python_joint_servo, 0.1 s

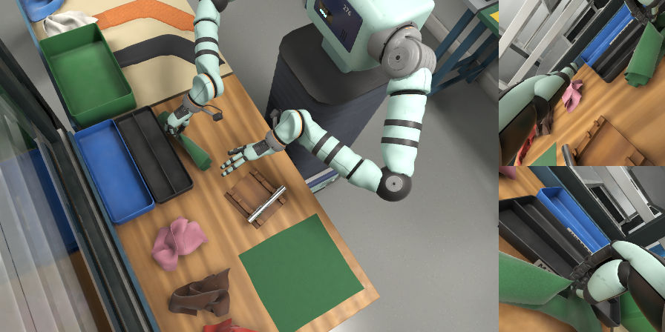R joints 66 23 -71 76 45 -79 100, 586 -19 872, 12 -1 -99, 99 -1 12, 0, tips 12 34 102, 20 40 104, 4 44 103. L joints 40 58 -57 127 39 -89 104, 456 188 912, 20 -1 -98, -98 0 -20, 24, tips 47 -87 63, 22 -121 81, 4 -126 89. Torso joints 293. Base. Camera 751 552 1938, -27 -31 -91, -87 49 8
right.servo_j([1.150, 0.399, -1.237, 1.327, 0.787, -1.386, 1.752])
right.gripper.move(0.000)
right.move_thumb(0.012, 0.034, 0.102)
right.move_index(0.020, 0.040, 0.104)
right.move_middle(0.004, 0.044, 0.103)
left.servo_j([0.699, 1.016, -0.995, 2.209, 0.678, -1.553, 1.817])
left.gripper.move(0.024)
left.move_thumb(0.047, -0.087, 0.063)
left.move_index(0.022, -0.121, 0.081)
left.move_middle(0.004, -0.126, 0.089)
torso.move(0.293)
base.move(0.000, 0.000, 0.000)

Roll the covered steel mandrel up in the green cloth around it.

right.servo_j([1.165, 0.382, -1.245, 1.251, 0.724, -1.296, 1.720])
right.move_thumb(0.013, 0.036, 0.102)
right.move_index(0.017, 0.040, 0.104)
right.move_middle(0.004, 0.045, 0.104)
left.servo_j([0.700, 1.016, -0.995, 2.208, 0.680, -1.552, 1.817])
left.move_thumb(0.046, -0.087, 0.063)
left.move_index(0.023, -0.120, 0.082)
left.move_middle(0.004, -0.129, 0.086)
